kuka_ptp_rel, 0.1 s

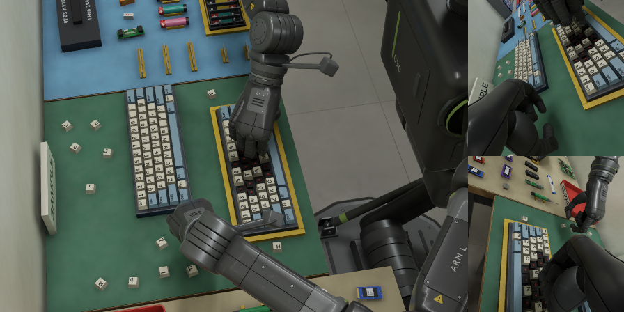R joints 101 34 -102 131 62 -53 48, 333 7 74, 0 -1 -100, 50 87 -1, 0, tips 21 44 80, 17 48 124, 6 44 74, -10 41 66, -23 39 60. L joints 82 54 -82 100 106 -60 -40, 462 166 52, -1 -1 -100, -17 98 0, 8, tips 17 -30 106, 18 -64 108, 7 -43 74, -10 -41 66, -22 -39 59. Torso joints 263. Base. Camera 499 738 1115, -9 -57 -82, -99 17 -1

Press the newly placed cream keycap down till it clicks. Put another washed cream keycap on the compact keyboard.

R: PTP_REL {A1 -0.24, A2 -1.62, A3 0.34, A4 -0.69, A5 -0.35, A6 -0.57, A7 0.93}
L: PTP_REL {A1 -0.61, A2 -0.19, A3 0.06, A4 -1.51, A5 -0.11, A6 0.32, A7 -1.01}
L: GRIP(8.1)
